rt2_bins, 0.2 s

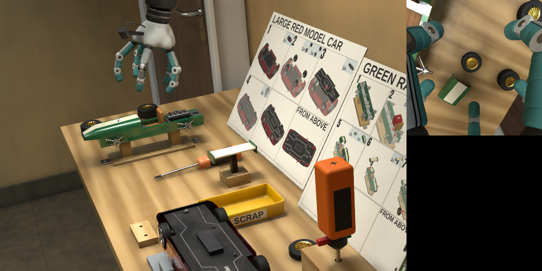R 551 331 141, -31 4 -95, 46 88 -12, 116, tips 0 -66 146, 62 -20 147, 39 53 147, -39 53 146, -63 -20 147. Base. Camera 218 -1226 628, 26 89 -38, 94 -32 -11

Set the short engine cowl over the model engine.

0 152 140 107 130 126 120 68 128 128 128 128 128 128 128 128 128 128 128 128 128 128 128 128 128 128
